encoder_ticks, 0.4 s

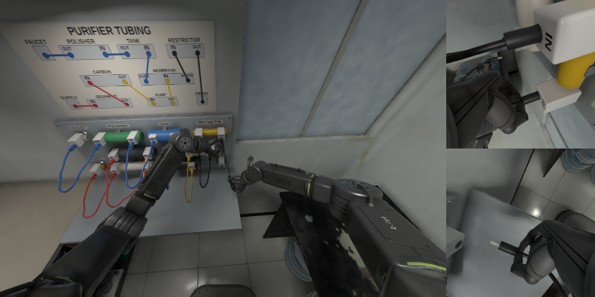R joints 60 29 -91 75 83 -41 145, 550 -29 115, 25 89 -39, -5 -39 -92, 0, tips 15 30 91, 16 44 92, 6 37 53, -8 36 47, -18 35 43. L joints 38 14 -29 88 60 -65 156, 615 -7 325, 54 -84 7, 6 12 99, 0, tips 14 -36 89, 15 -49 90, 6 -38 53, -8 -36 47, -18 -35 43. Torso joints 852. Base. Head 0 44. Camera 127 -1 747, 73 0 -69, 0 -100 0
2730,2375,1007,2900,2987,1581,3702,0,15,30,91,16,44,92,6,37,53,-8,36,47,-18,35,43,2478,2207,1723,3048,2732,1307,3823,0,14,-36,89,15,-49,90,6,-38,53,-8,-36,47,-18,-35,43,852,0,0,2048,2047,2543

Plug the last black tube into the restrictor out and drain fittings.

2733,2292,1016,2829,2976,1569,3717,0,17,45,82,19,29,82,6,37,53,-8,36,47,-18,34,43,2404,2266,1748,3173,2743,1294,3844,11,14,-21,91,14,-58,92,5,-38,61,-8,-34,52,-17,-33,49,852,1,0,2048,2046,2543
